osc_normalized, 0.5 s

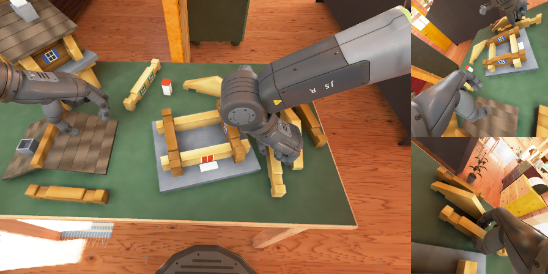R 409 -154 23, 0 0 -100, -1 -100 0, 22, tips 15 29 124, 23 67 125, 6 66 125, -10 40 66, -21 39 59. L 419 257 119, 0 0 -100, -70 71 0, 48, tips 15 -16 124, 24 -78 125, 7 -78 125, -9 -40 66, -21 -39 59. Base. Camera 161 3 458, 55 1 -83, 2 -100 0

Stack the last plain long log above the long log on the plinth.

[0.000, 0.000, 0.000, 0.000, 0.000, 0.000, 0.95, 0.029, 0.210, -0.094, -0.011, -0.105, -0.035, -0.006, -0.102, -0.052, 0.001, 0.000, -0.021, 0.003, 0.000, -0.020, 0.000, 0.000, 0.000, 0.000, 0.000, 0.000, 0.01, 0.000, 0.000, 0.000, 0.000, 0.000, 0.000, 0.000, 0.000, 0.000, 0.000, 0.000, 0.000, 0.000, 0.000, 0.000, 0.000, 0.000, 0.000]
